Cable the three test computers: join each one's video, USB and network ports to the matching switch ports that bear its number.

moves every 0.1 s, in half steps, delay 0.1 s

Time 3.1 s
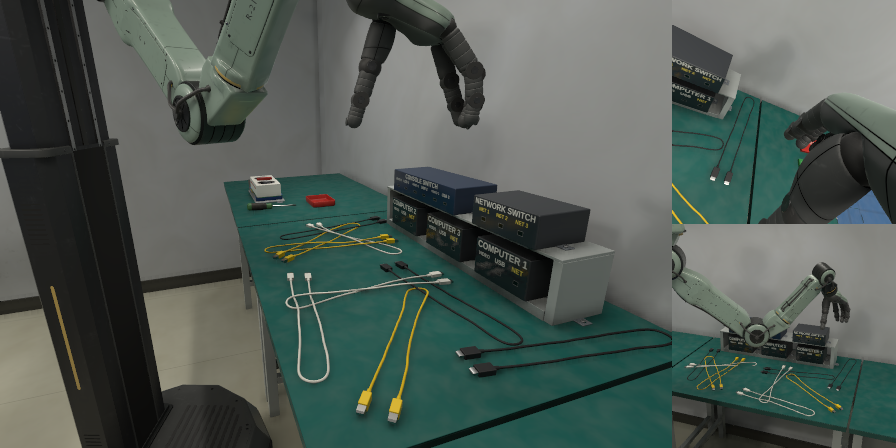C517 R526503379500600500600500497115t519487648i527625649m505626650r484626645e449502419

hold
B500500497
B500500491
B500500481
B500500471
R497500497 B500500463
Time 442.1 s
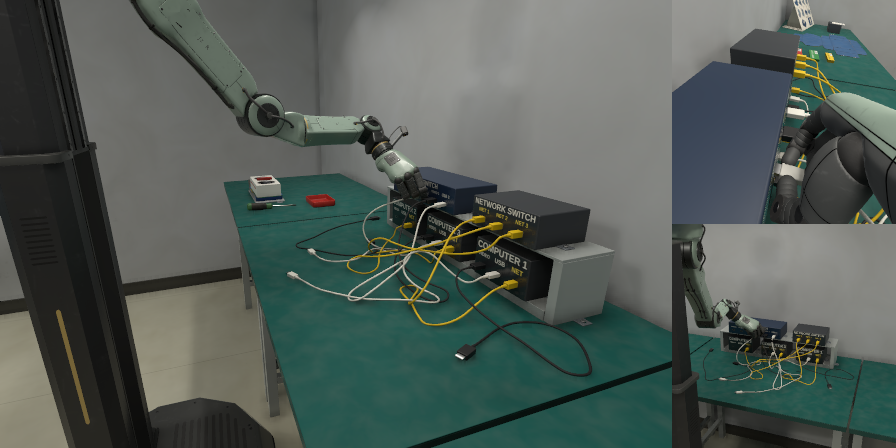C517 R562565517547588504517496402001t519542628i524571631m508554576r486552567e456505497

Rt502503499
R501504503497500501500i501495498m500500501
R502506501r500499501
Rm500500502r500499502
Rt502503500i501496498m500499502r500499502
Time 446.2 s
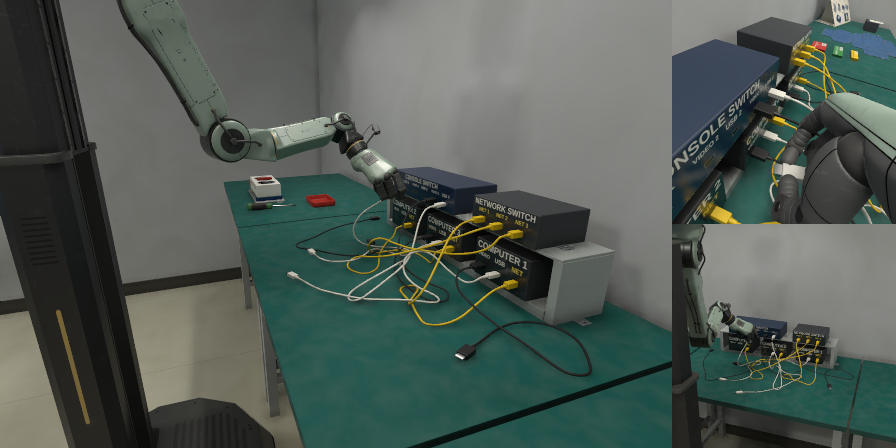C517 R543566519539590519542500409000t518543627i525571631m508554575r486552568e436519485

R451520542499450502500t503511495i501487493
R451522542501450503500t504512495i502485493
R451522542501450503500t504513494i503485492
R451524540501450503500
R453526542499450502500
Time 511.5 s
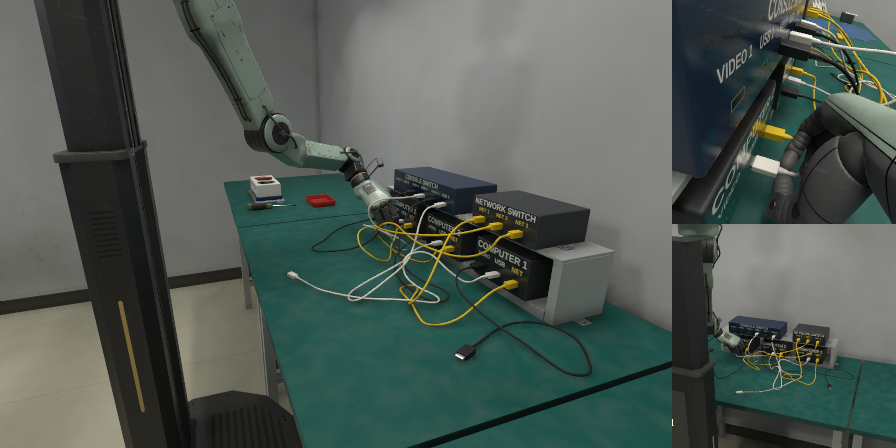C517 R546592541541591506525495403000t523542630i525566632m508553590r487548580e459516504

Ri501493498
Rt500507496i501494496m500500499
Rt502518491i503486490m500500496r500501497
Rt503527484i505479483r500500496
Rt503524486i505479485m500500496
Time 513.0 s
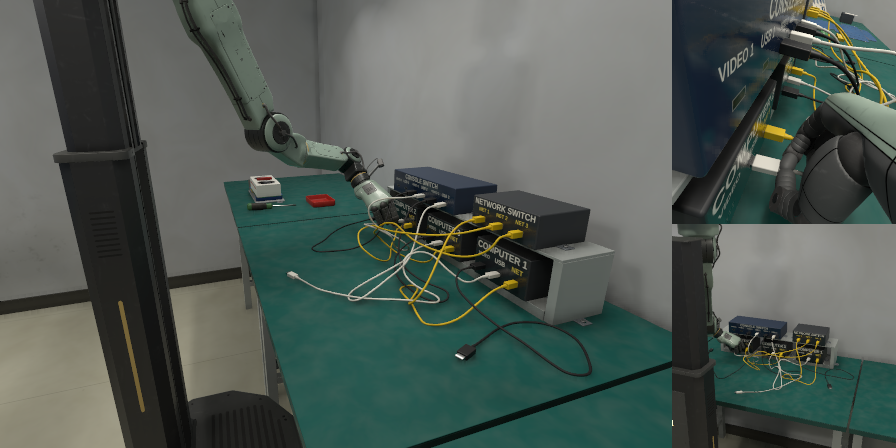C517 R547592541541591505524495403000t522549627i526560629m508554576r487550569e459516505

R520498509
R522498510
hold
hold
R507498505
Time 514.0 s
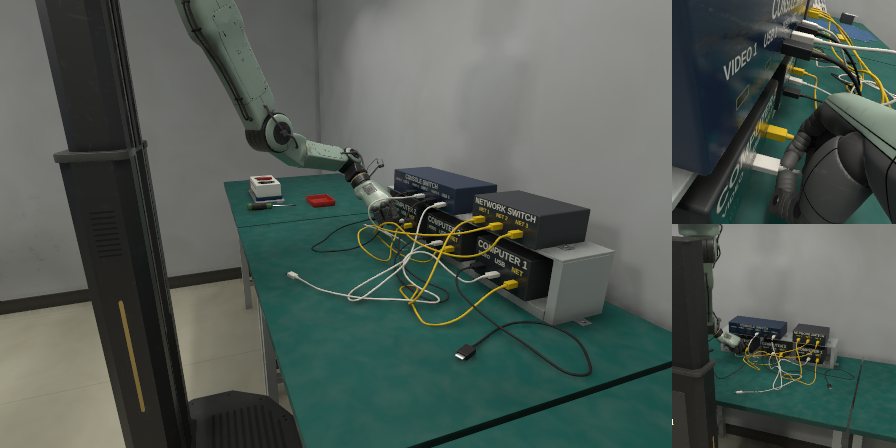C517 R547592541542591505525494403000t522545627i525566630m508552584r487548575e459516505

Rt500495501m500500503r500501505
Rt500499500i500501500m500500502
Rt500501500i500498500r500501501
Rr500501500
R494488498t500497500i500503500r500500499
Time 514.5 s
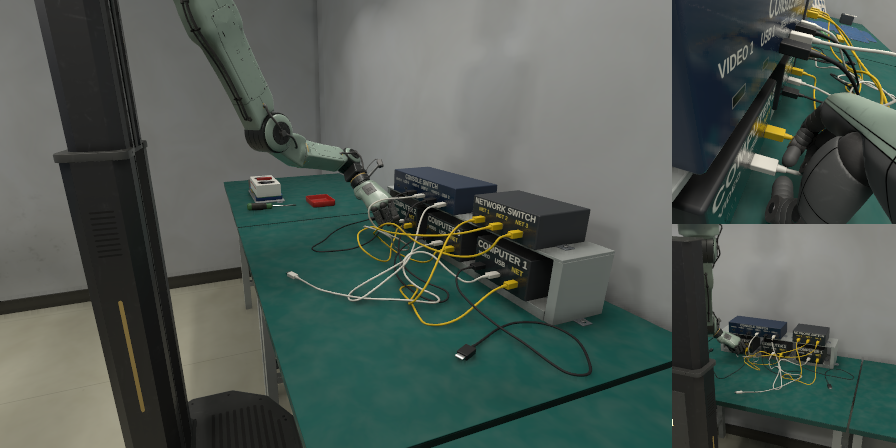C517 R547593541542591505525494403004t522540629i524573631m508552589r487549582e459516505

R485470494t500493500i499507500
R469454491r500500499
R450446490500498500500r500500499
R445446505501496503500
R458454546503490503500
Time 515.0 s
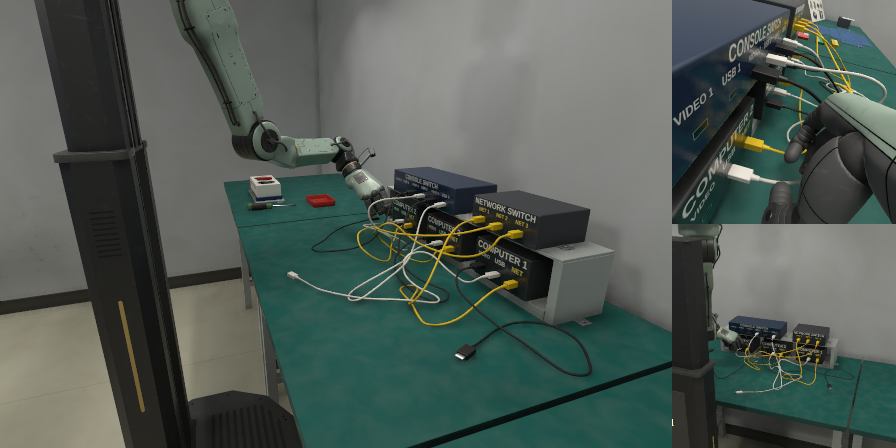C517 R538582539541591506526495404014t522533629i523580631m508552589r487549580e452520498

R476464583502484505500
R487476600502480507500
R488484602504480508500
R486490601504480508500
R486494597504480508500
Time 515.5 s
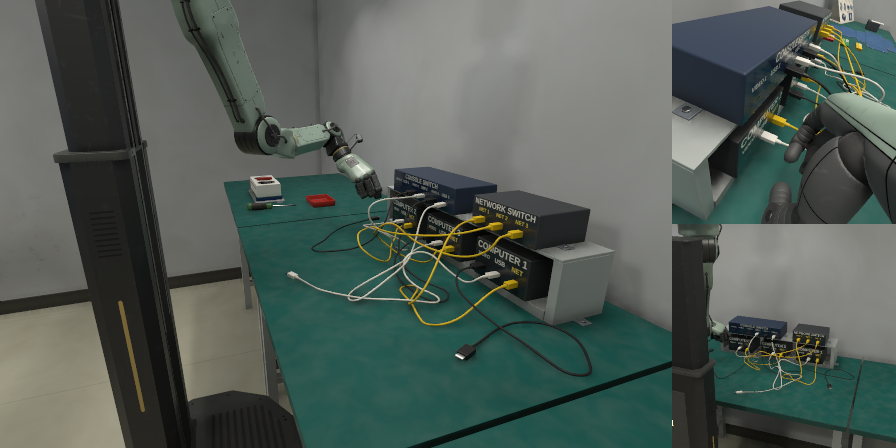C517 R532574564535593515541499409014t522533629i523580631m508552590r487548580e451518506

R489500583504482506500
R492506567502486505500
R495506549503490503500
R496504535503492503500
hold
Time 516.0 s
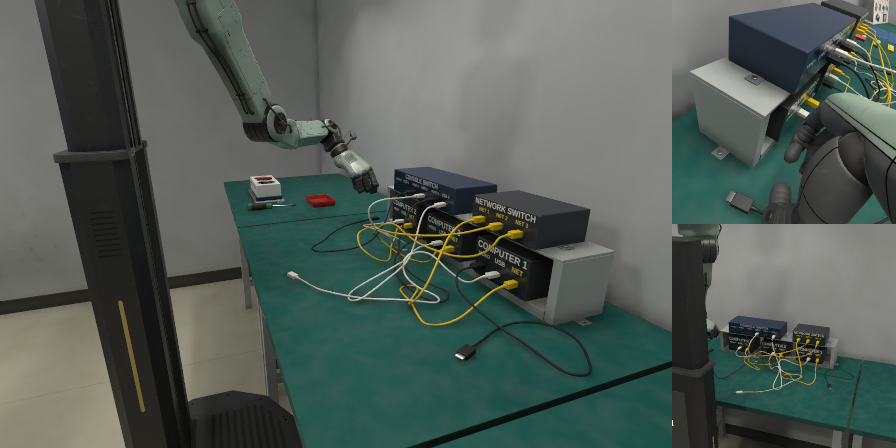C517 R529575583528594521553503415014t522533629i523580631m508552590r487548580e454511519

R499500502
hold
hold
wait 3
R503500499
hold
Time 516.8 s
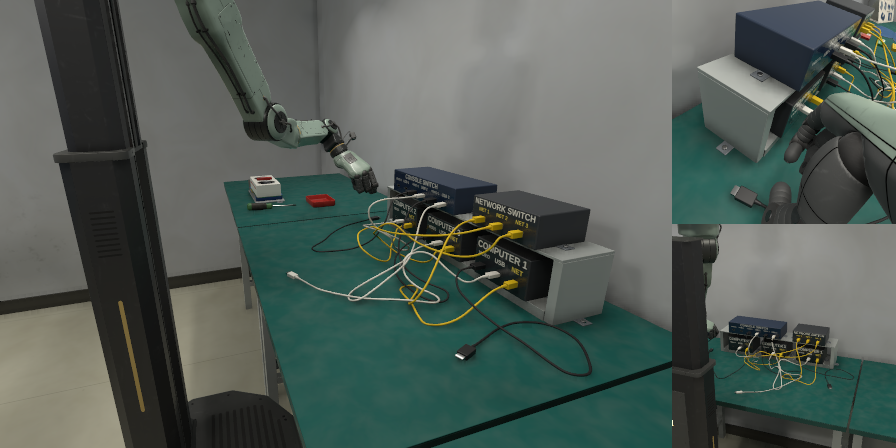C517 R529575584527594521554504416014t522533629i523580631m508552590r487548580e455510520

hold
hold
hold
R498510499e500512500
R500528500e500530500
R500544500e500542500
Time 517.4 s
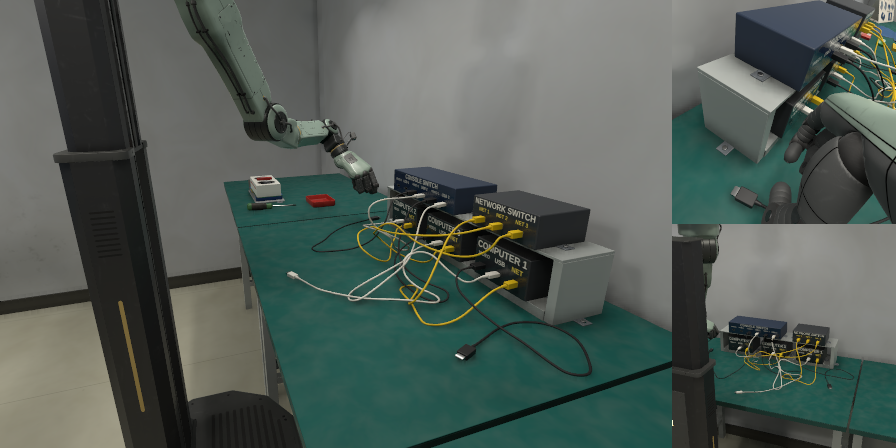C517 R529576584527594521554504416014t522533629i523580631m508552589r487548580e455511520

R500550500e499542502
R500548500e499540502
R500542500e500540500
R500538500e500540500
R500532500e498542499
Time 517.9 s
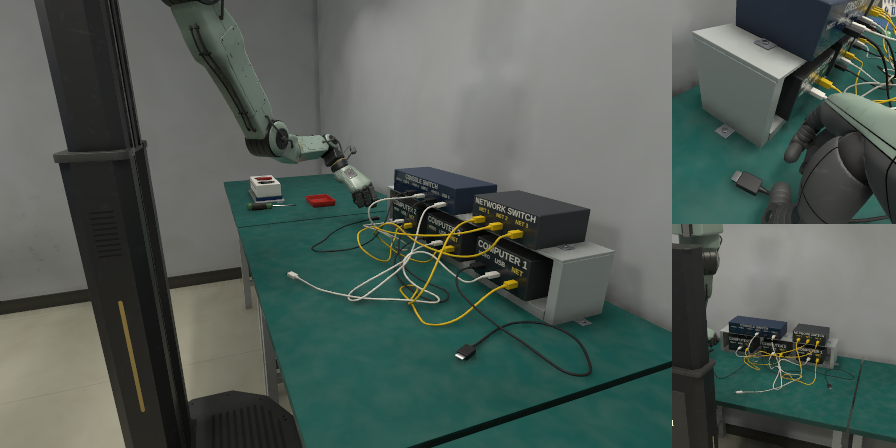C517 R529589584527594521554503416014t522533629i523580631m508552590r487548580e455522520

R500516500e499532497
hold
hold
hold
hold
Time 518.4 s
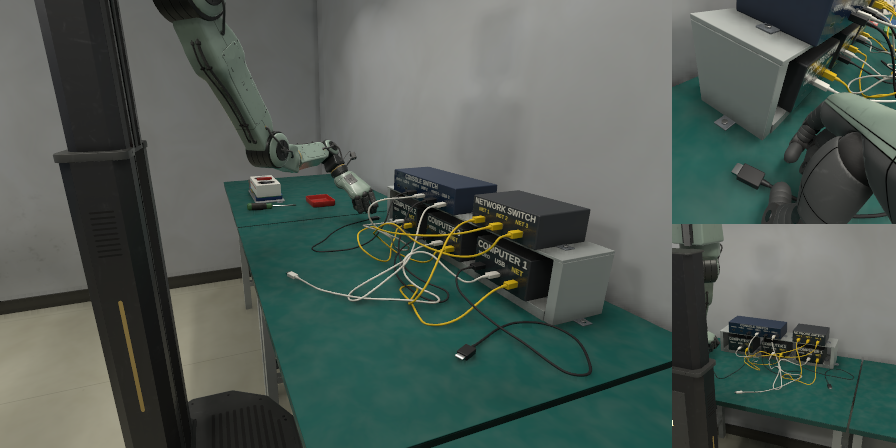C517 R529593584527594521554504416014t522533629i523580631m508552590r487548580e455528520

R509508505500502500500
R516514510500504500500
R522522515500506500500
R528528517500508500500
R521528512500508500500
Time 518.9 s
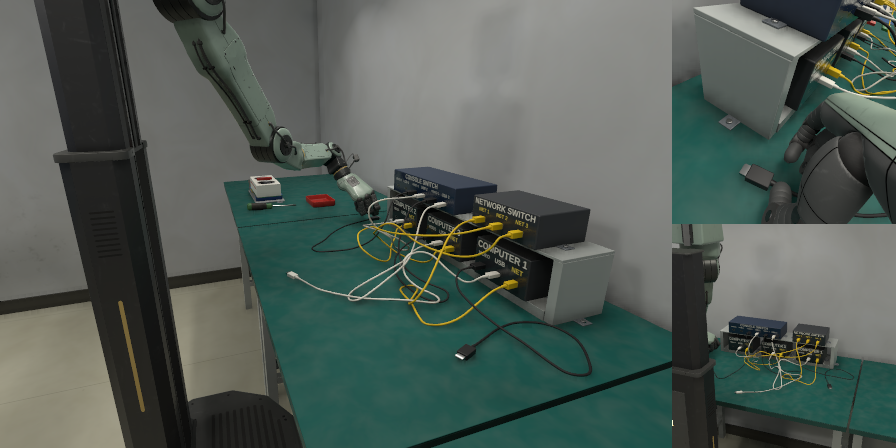C517 R532596586528594521551503414014t522533629i523580631m508552590r487548580e458524525

R511528506
R504524501
R502516501
R500510500
R500508500499500502500
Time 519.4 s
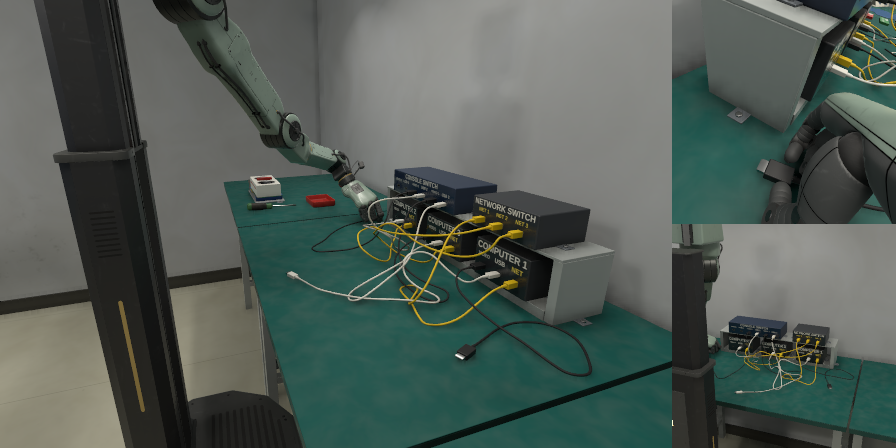C517 R535603588529594519548503412014t522533629i523579630m508552590r487548580e463516532

hold
hold
R498508499t500503500i500498501
Rt500505500i500496501
hold
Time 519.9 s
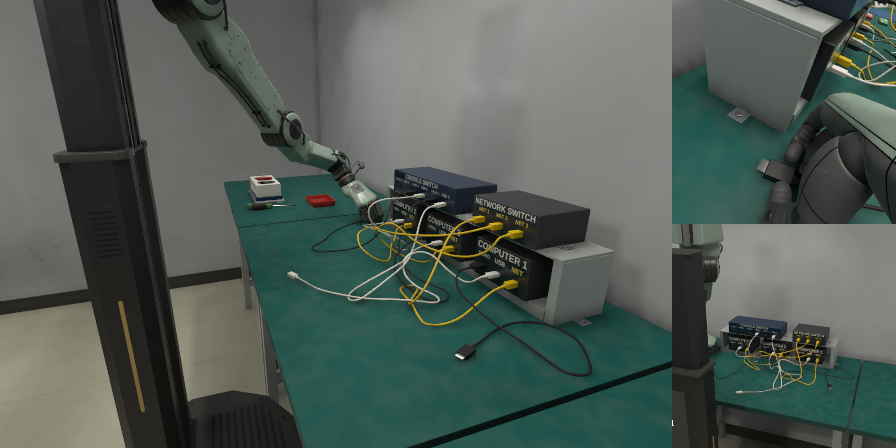C517 R535603588529594519548503412012t522534629i523579630m508552589r487548580e463516533

Ri501496501
Ri501496501
Rt500501500i501496501
Rt500500499i500498499
Rt501510494i501489494m500500497r500500497
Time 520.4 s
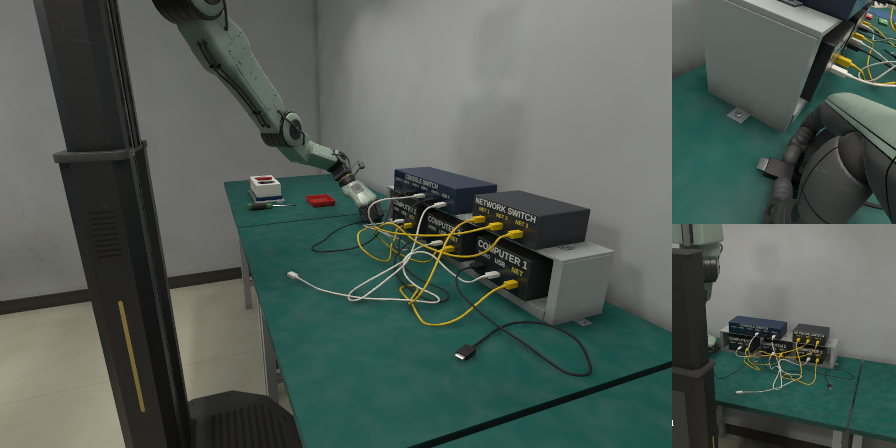C517 R535603588529594519548503412006t523538628i524574630m508552590r487548580e463516533

Rt502520489i503481489m500499496r500500496
Rt503523488i505478488m500500496
Rt503524488i505477487m500500496r500500497
Rm500500496r500500497
Rt502524486i505477487m500500496r500500497
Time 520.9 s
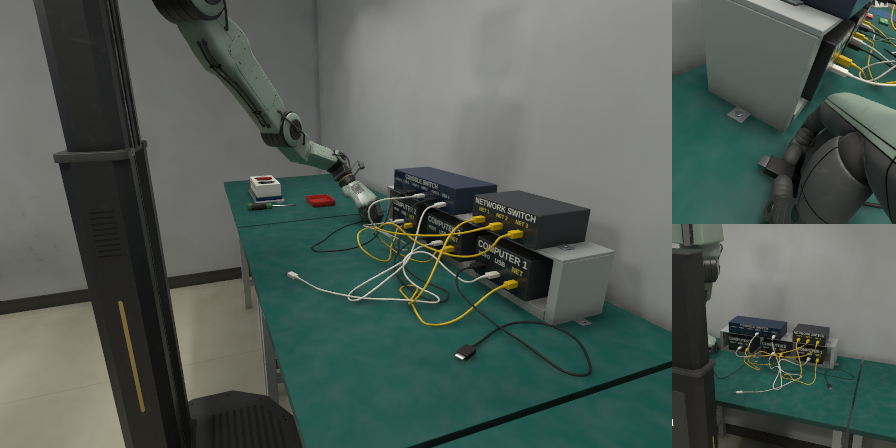C517 R535603588529594519548503412004t524540628i524573629m508552584r487549575e463516533

Rm500500496r500501497
Rm500500496r500501497
hold
Ri505476487m500501497r500501497
hold
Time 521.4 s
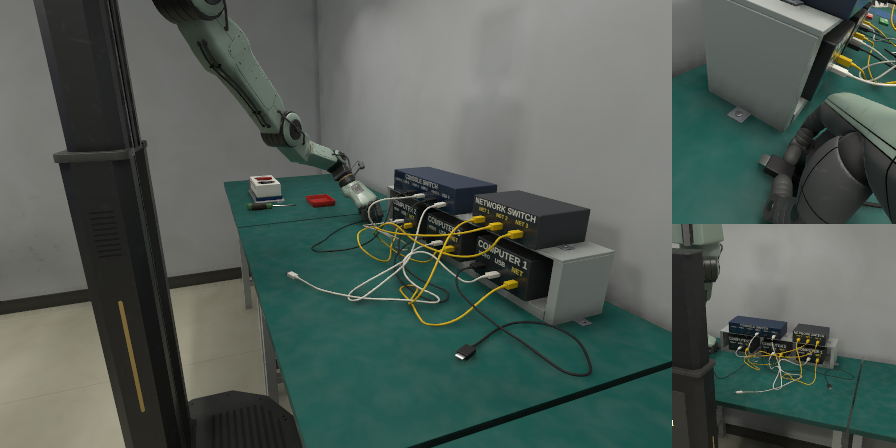C517 R535603588529594519548503412004t524540628i524573629m508552578r487550571e463516533

hold
R496490499t501522487i505478487m500501499r500501498
R493472495t501519490i504481490
R493462474500504500500t500516491i503483491r500501499
R490464452498508499500t500514492i503485492
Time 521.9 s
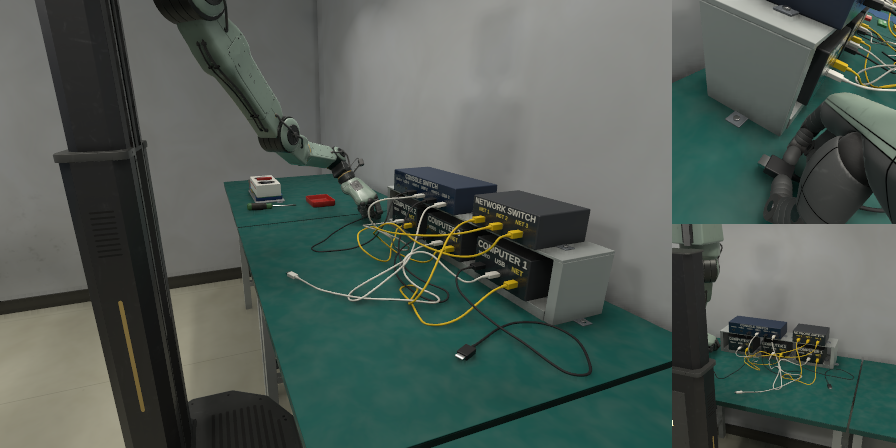C517 R535599587528594519548503412004t524540628i524573630m508554576r487551567e461519530

R492472435498510499500t500513493i503486493
R496478424496510499500
R501484417496512499500t500512494i502487494
R506488415496516499500
R514492420496518501500i502488494
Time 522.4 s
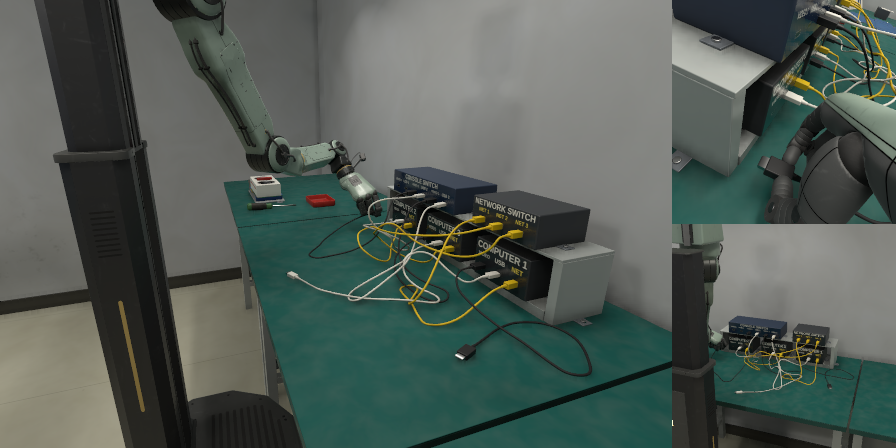C517 R534592567531594514539501408005t523539628i524573630m508554576r487552567e456531514

R523498436498518499500
R526502452498516499500t500510495i502489494
R521502465498512499500t500509496i502490495
R515500478498508499500t500504498i501494497
Ri501495498
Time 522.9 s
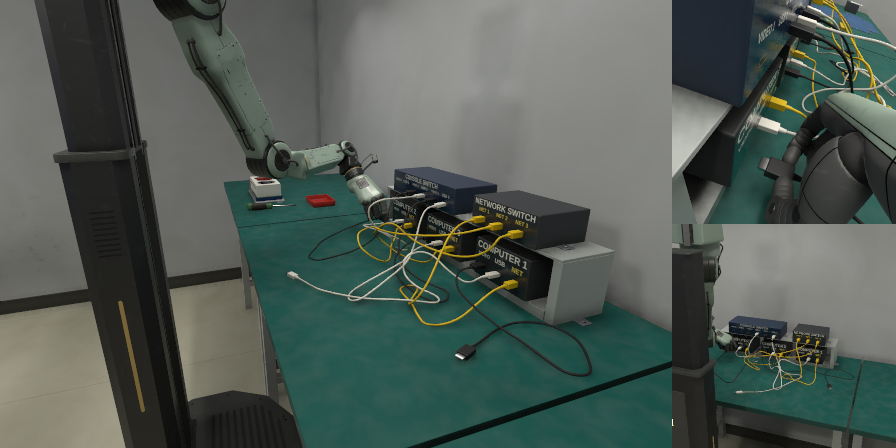C517 R539592553532594508525500403005t522539628i524573630m508554576r487552567e457534508

hold
hold
hold
hold
R508500503497504501500
R513500505497506501500
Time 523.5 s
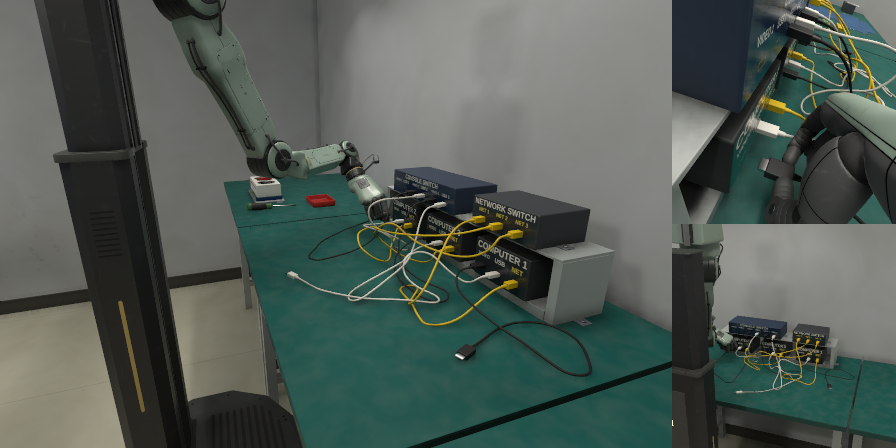C517 R540592552532594507524499403006t522539628i524573630m508554576r487552567e458533508

R514500507496506501500
R511500506
hold
R501500498
hold
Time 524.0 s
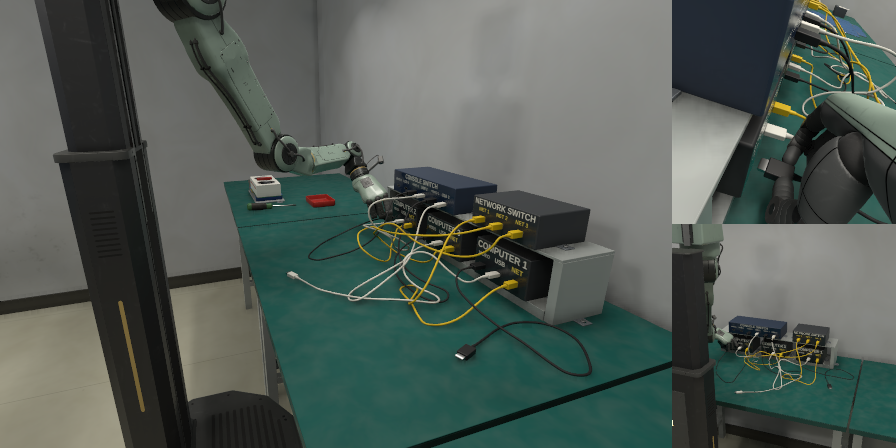C517 R542592553532595504521497402006t522539628i524573630m508554576r487552567e462530512

hold
R504500501500502500500
R508500501
R510500502
R510500502
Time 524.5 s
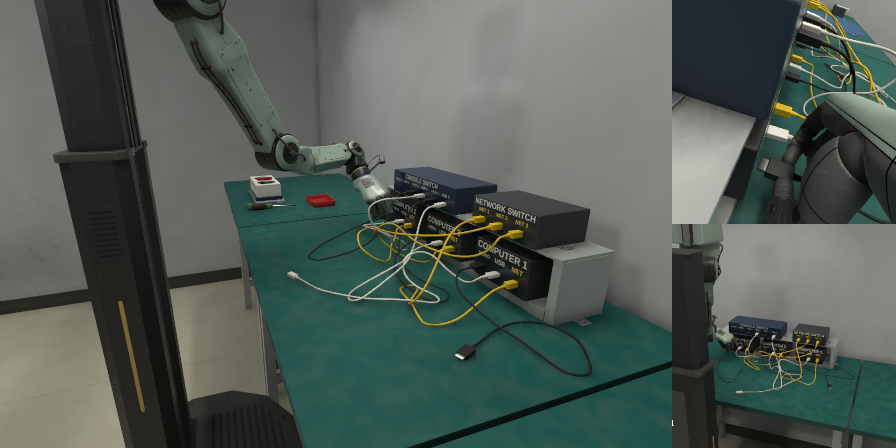C517 R544592553532595503520497402006t522539628i524573630m508554576r487552567e463529513

R509500503
R509500503
R509498503t502505498i501494497
Rt502507498i501492496
Rt503508498i502491496
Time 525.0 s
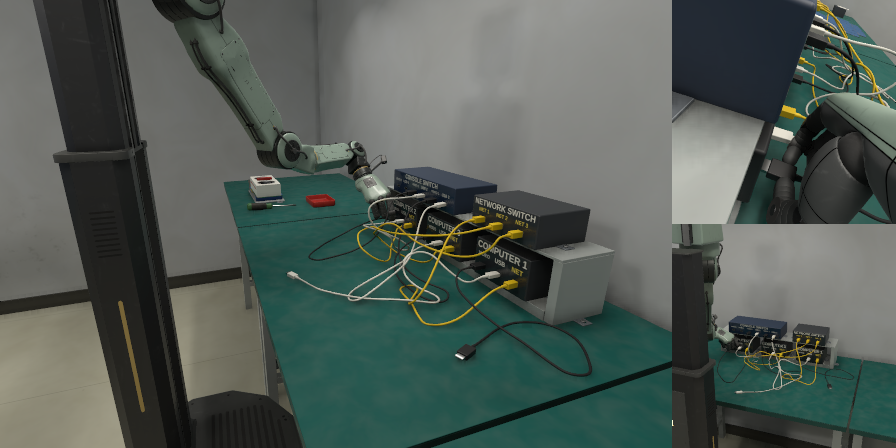C517 R545592554532595503520497402006t521539627i524573630m508554576r487552567e464528514

Rt503509497i502490495
R506500502t503512496i502489494
R504500501
R502500501i502488494
R503502499503500499500
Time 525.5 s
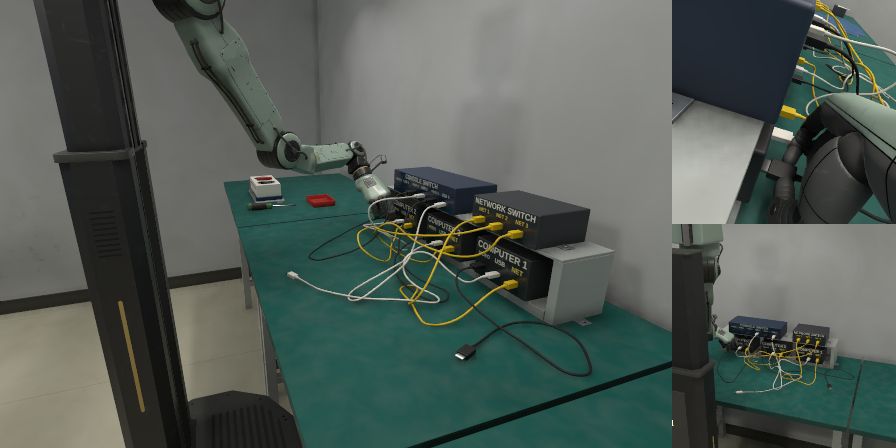C517 R545592554532595503520497402005t521539628i524573630m508554576r487552567e464528514

R503502497
hold
R506498500
hold
R505500504
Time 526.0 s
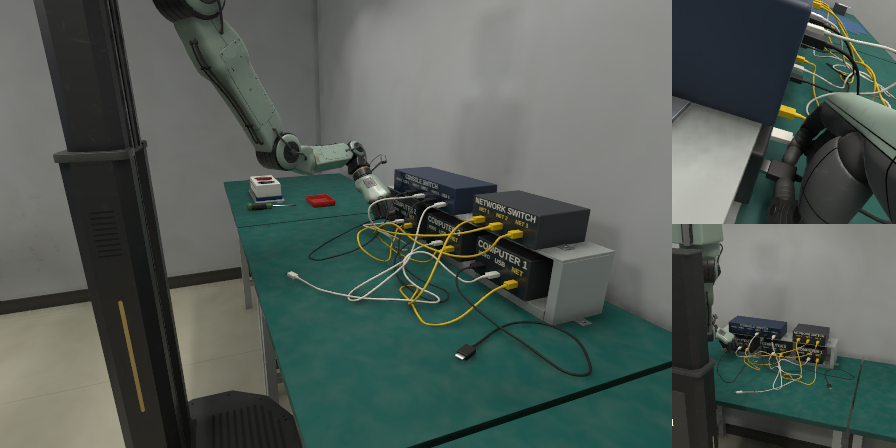C517 R545592553533594504520498402005t521539628i524573630m508554576r487552567e463529513

R507500505t504513495
R508502503
hold
R508500501
R508498501
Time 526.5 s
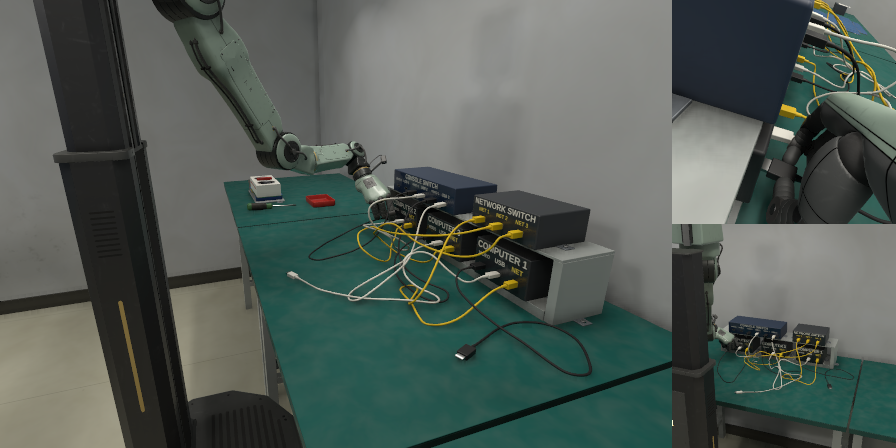C517 R545592554533594504520498402005t521539628i524573630m508554576r487552567e464529514

hold
hold
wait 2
R504500501498498499500
R499500502
R497500501
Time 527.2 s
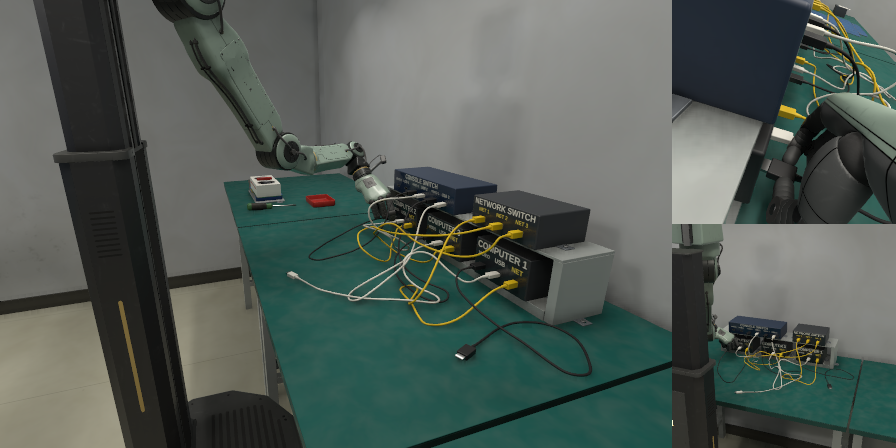C517 R545592554534594504520497402005t522539628i524573630m508554576r487552567e463529513

R496498499500498500500
hold
R498500499t502508497i501491496
Rt502505499i501494498
hold
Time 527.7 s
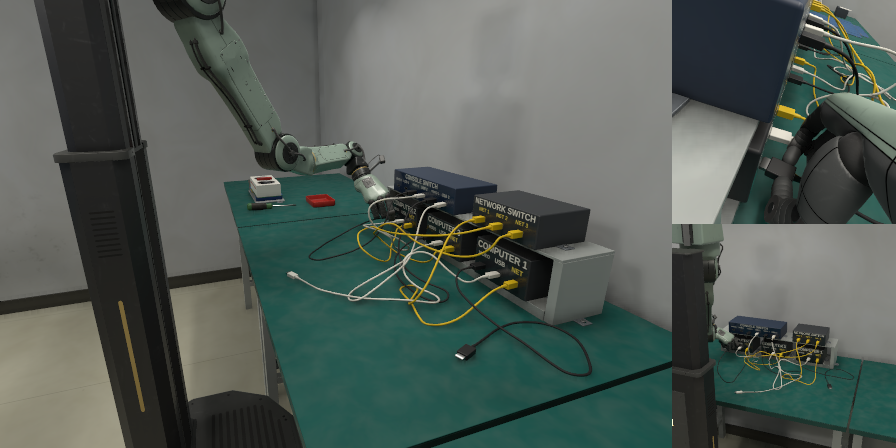C517 R544592553534594504521497402005t523539628i524573630m508554576r487552567e462530513

Rt501505498
hold
R498500499500496500500
R497500501498490499500
R497500501498490499500
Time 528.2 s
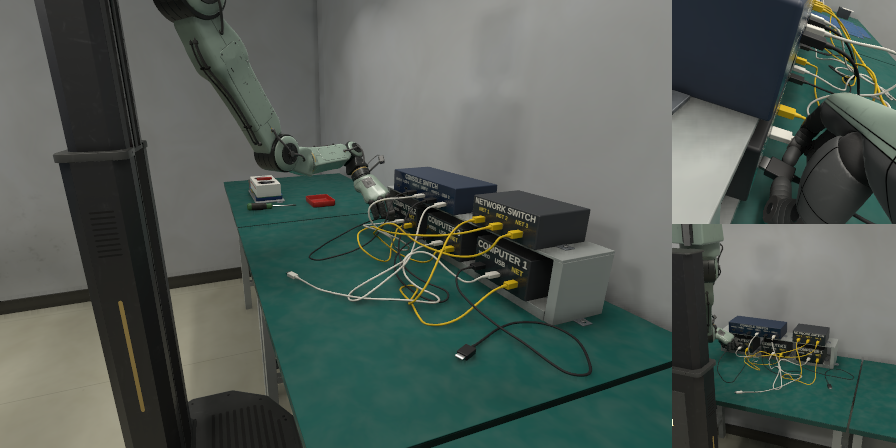C517 R544592554533594505524496403006t524538629i524573630m508554576r487552567e462530512

R498500499498492499500
R502500501500494500500
R506500502
R508500503
R509500503
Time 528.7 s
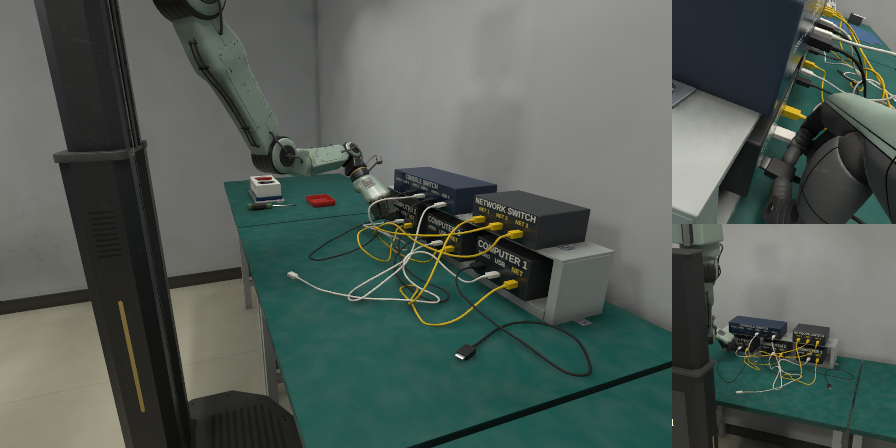C517 R544592554533594506529496404006t523538629i524573630m508554576r487552567e461531511

Rt501507498i501493497
R506500502t501508497i501492496
Rt502510496i502491495
Rt502511496i502490495
R506500502t502512495i502488494
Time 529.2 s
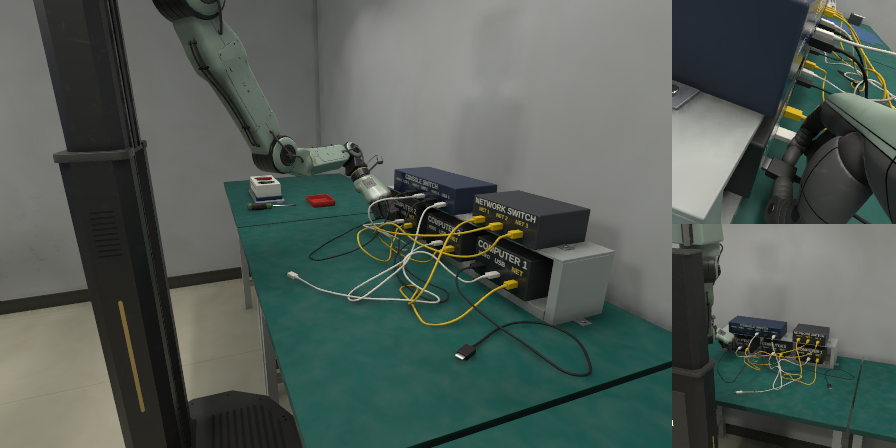C517 R545592554533594506529496404005t523539628i524573630m508554576r487552567e461531511

R506500500t503520490i504481489m500500501r500500501
R508500501501504503500t504525486i505477485
R511500500503506503500t504526486i505476485
R511500500504506501500
R513498500504506499500m500500499r500500499
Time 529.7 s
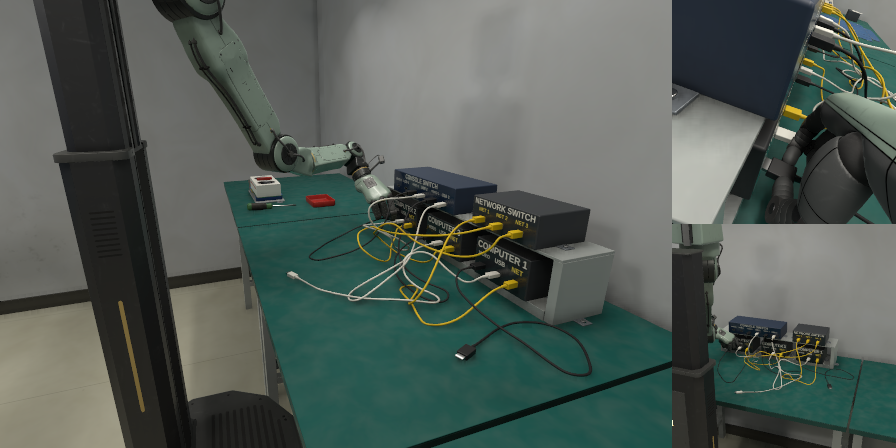C517 R545592554532594506526497404005t522539628i524572630m508554576r487552568e462530512

R516498504504506499500i505476484
R518498504504504499500
R519500505504504499500
hold
hold
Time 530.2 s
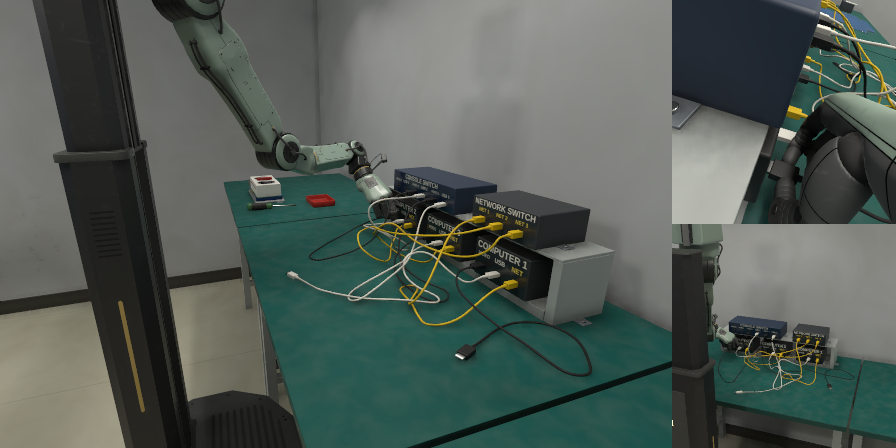C517 R546592555534594507522500402004t519540628i524572630m508554575r487552567e463529513

hold
R517498500
R519498501502502501500
R520498503
R521500506
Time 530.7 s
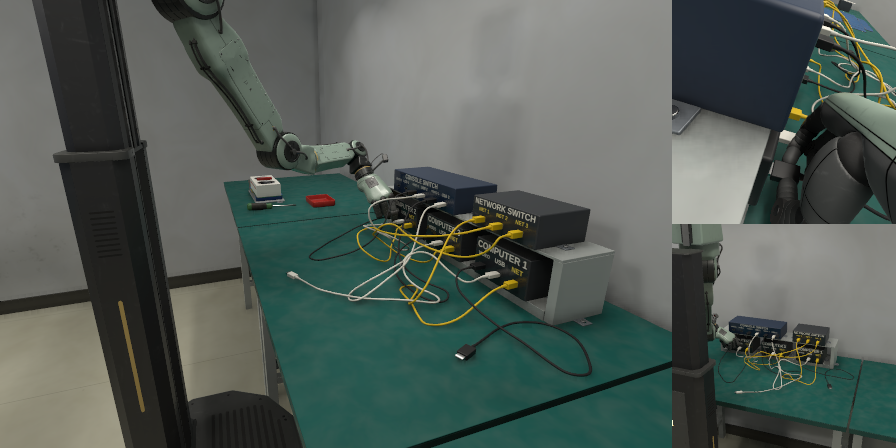C517 R547592554533594507521500402004t517540628i524572630m508554575r487552567e464529513

R523498506503500499500
R524498505
hold
hold
R503502499500500500500
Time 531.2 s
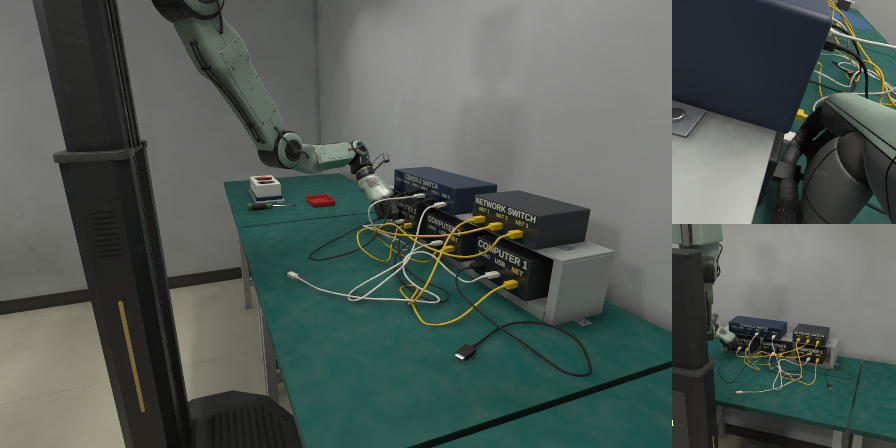C517 R548592555534594507520500402004t517540627i524572630m508554575r487552567e465528514

hold
R504502499
Rt507525486i505476485
R500500500500500500500
hold
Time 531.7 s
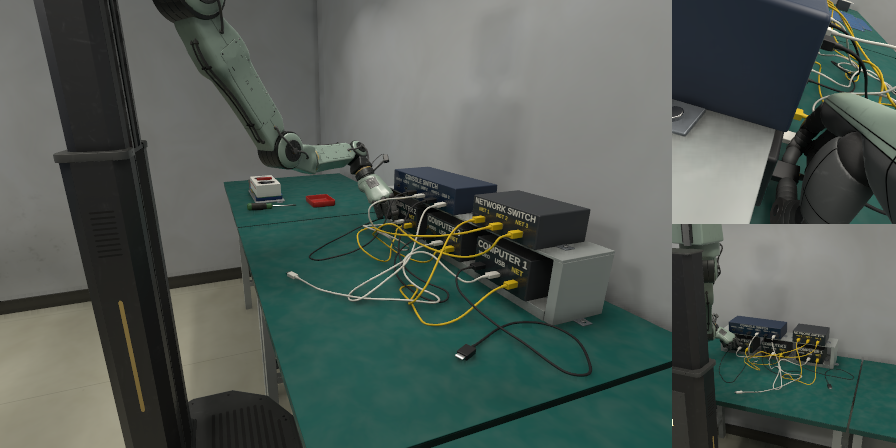C517 R548592555534594507520500402004t518540628i524572631m508554575r487552567e465528514

hold
hold
R503500499t507524487i505477485
R510498502t503512495i502488494
R518496502t501500500i500499500
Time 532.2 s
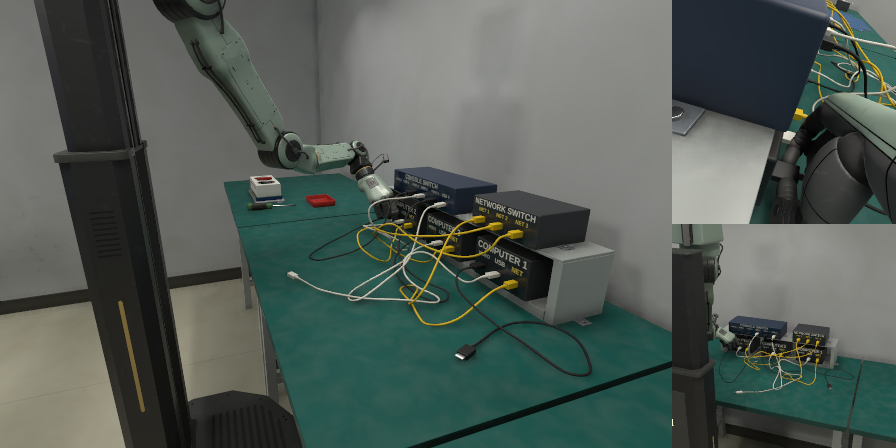C517 R548592555534594506520499402004t518540628i524572631m508554575r487552567e465528514

R516496504496498499500t501499500i501500500
R511498504492498499500t502499500i501501500
R504502501494500500500i500501500
Rt501499500i500502500
Rt500496500i499504500
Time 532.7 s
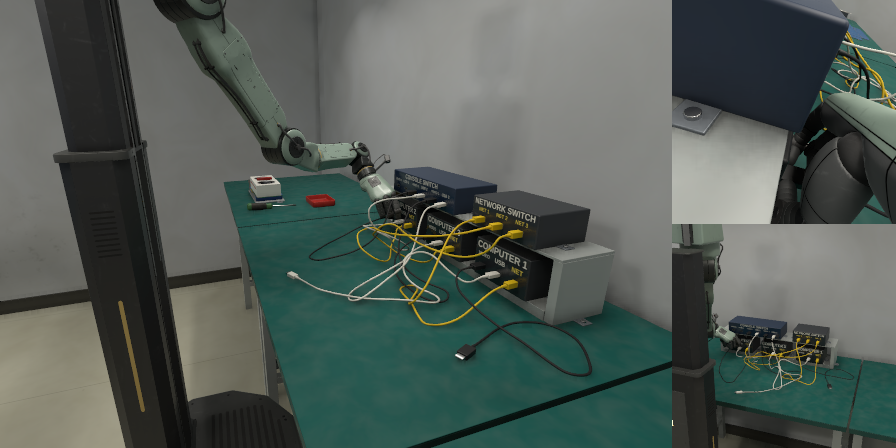C517 R550591555535594503520495402007t518538628i524574631m508554575r487552567e466526516

Rt500495500i499504499
Rt500497500i499504500
Rt500501500i499504500
R498498499
R489486494
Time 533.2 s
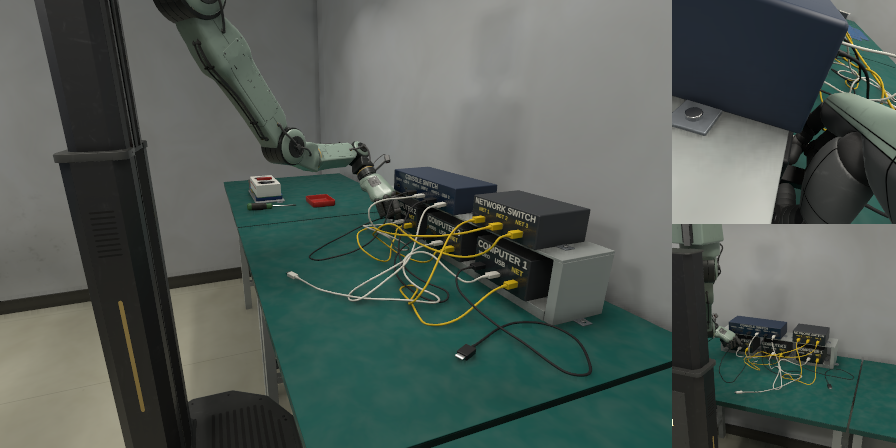C517 R550591555535594503520495402012t518535628i524577630m508554575r487552567e466526517

R480470491i500501501
R466450488t502500500m500499506r500498505
R454440485t503500500i500499500m500499507r500499506
R454444485t503500501m500500507r500499506
R462456486t502500501i500499500m500500507r500499507
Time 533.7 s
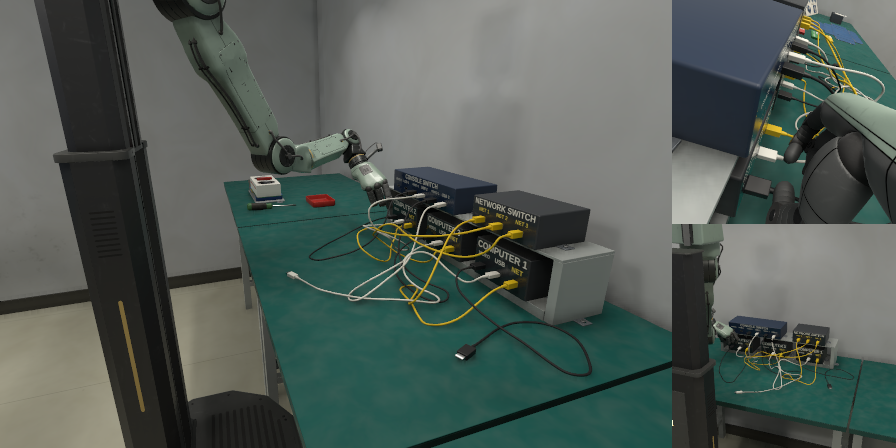C517 R541579552535594503521496402012t520535628i523579631m508553582r487550572e460531511

R474468490m500500506
R481478493t501500500m500499505r500499504
R491488497
R496496499
Rr500500501
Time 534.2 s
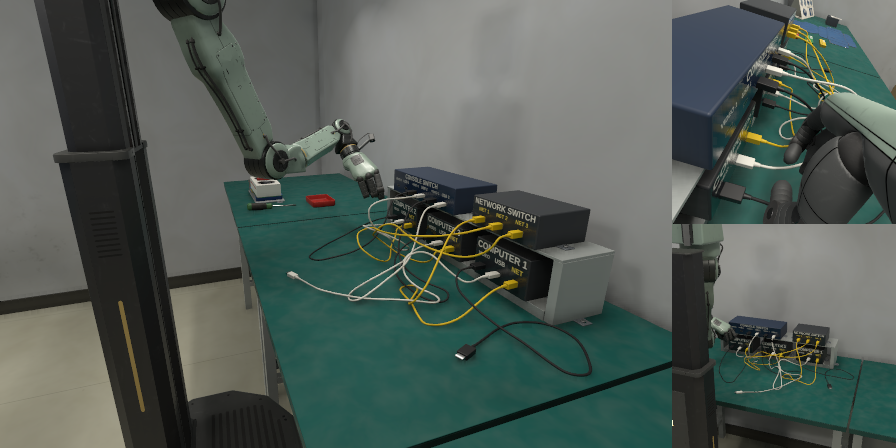C517 R535573550535594503520496402011t522535629i523578631m508552589r487549579e456534508

hold
hold
B492500500
B479500500
B466500500
B457500500
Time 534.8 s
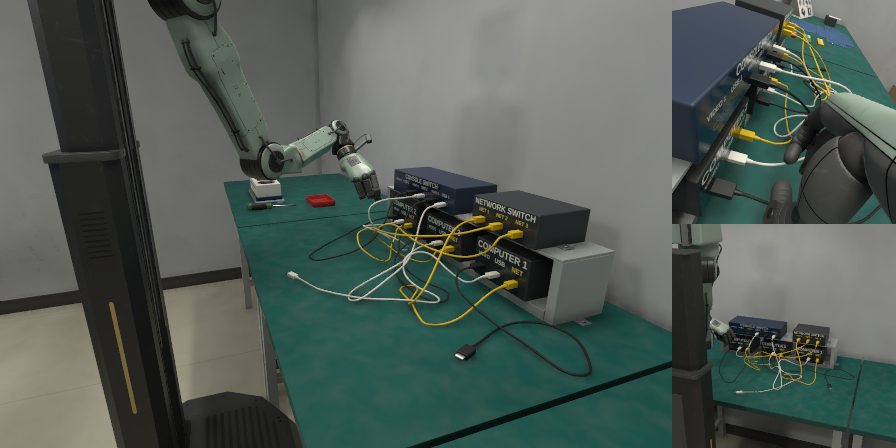C517 R530573548534594503520495402011t522535629i523578631m508552589r487549580e452534507

B453500500
B456500500
B464500500
B476500500
B490500500
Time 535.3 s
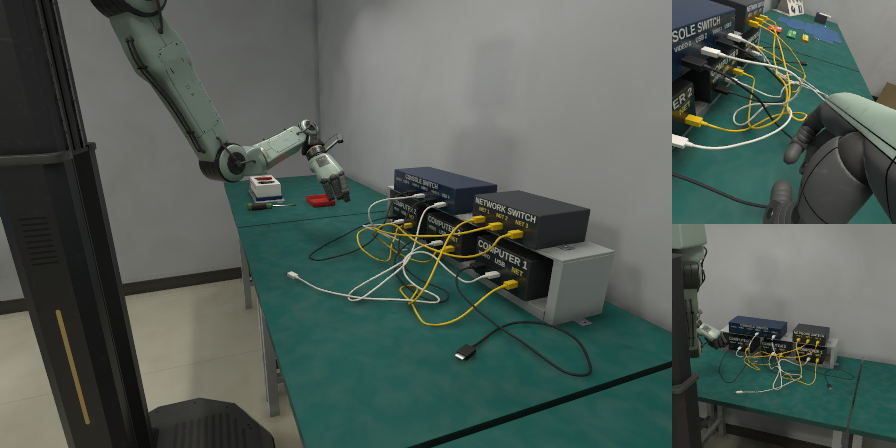C517 R507572541535594503520495402011t522535629i523578631m508552589r487549580e430534499

hold
hold
hold
hold
R496498499
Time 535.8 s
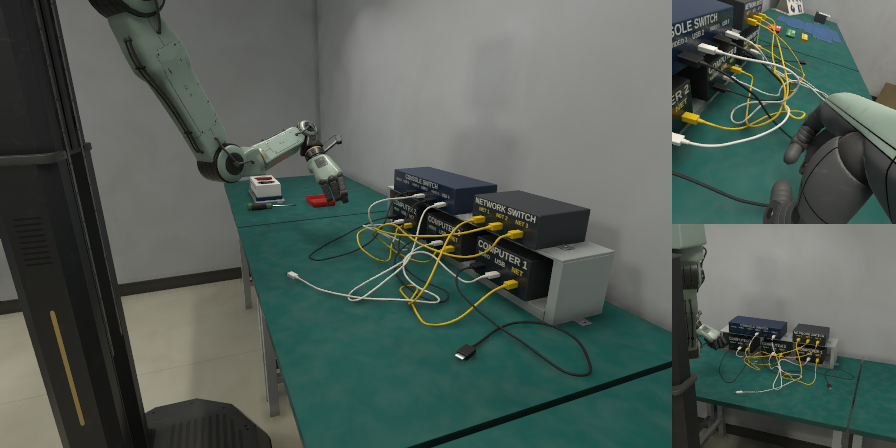C517 R507573541535594503520495402011t522535629i523578631m508552589r487549580e428534499

hold
hold
R497498486502486501500
R489494471502472501500
R484492456502460501500
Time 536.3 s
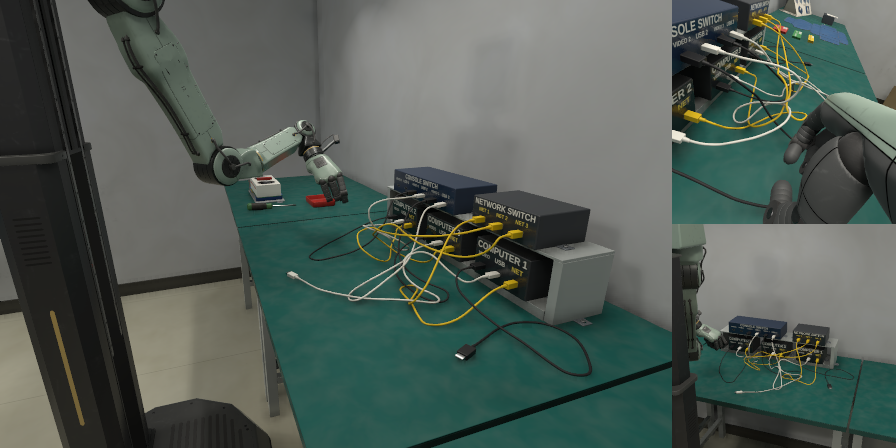C517 R506572539534594506528496404011t522535629i523578631m508552589r487549580e426535496

R485492448503452503500
R485496441503446503500
R486500439503440503500
R487502438501438503500
R489504438501440503500
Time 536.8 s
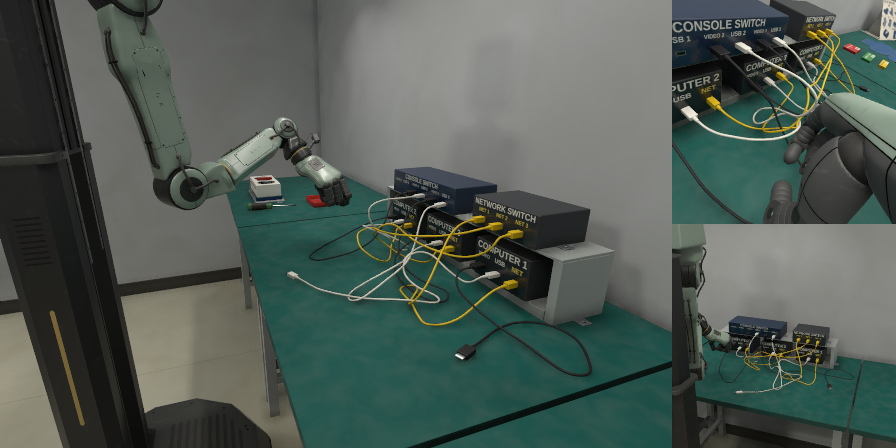C517 R502571524523595523571500430011t522535629i523578631m508552589r487549580e411544472

R489506443501444503500
R490508447501450503500
R490508452501452503500
R491510454501456503500
R489512453499458502500
